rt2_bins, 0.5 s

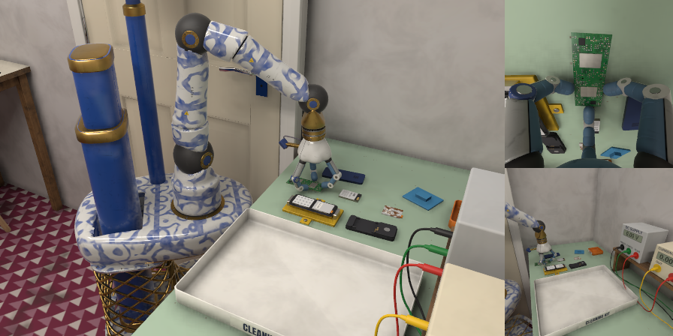R 381 -118 5, 7 -6 -100, 93 36 4, 43, tips 0 -32 133, 26 17 133, -22 13 131. Base. Camera 53 -1119 698, 13 84 -52, 99 -16 -1

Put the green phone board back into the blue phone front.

0 128 128 150 128 128 128 206 128 128 128 128 127 128 128 128 128 128 128 128
